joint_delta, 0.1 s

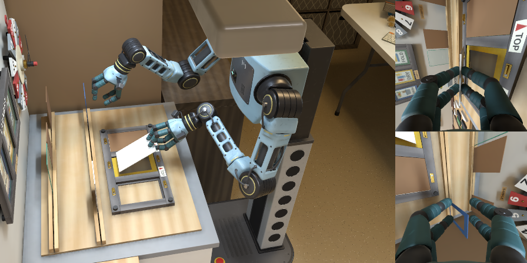R joints 30 11 -18 110 9 -101 21, 573 -179 203, 57 -1 -82, 82 0 57, 30, tips 19 -23 131, 19 23 131, -19 23 131, -19 -23 131. L joints 10 16 -67 121 -42 -85 65, 418 7 120, 88 0 -47, -47 0 -88, 0, tips 19 6 131, 19 -7 131, -19 -8 130, -19 6 131. Torso joints 708. Base. Camera 628 1214 1233, -22 -72 -65, -97 24 6

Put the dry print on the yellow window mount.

R498504507500505507496501t500499500i500501499m500500499r500499500 L498499499494496502506500t500490495i500515493m500508497r500490496 B500500500
